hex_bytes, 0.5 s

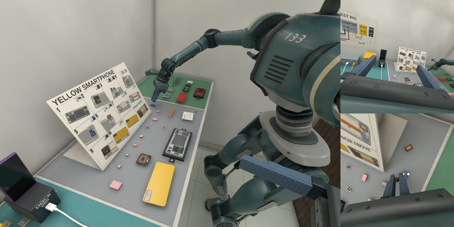R -67 487 825, -36 93 -10, -30 -1 95, 11. L 82 177 89, -84 7 54, 54 -5 84, 110. Base. Camera 546, 3 58 82, 100 -6 0

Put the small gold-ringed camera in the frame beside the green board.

77A2B079F70A7FAA54EBF800800800800800800000800800800
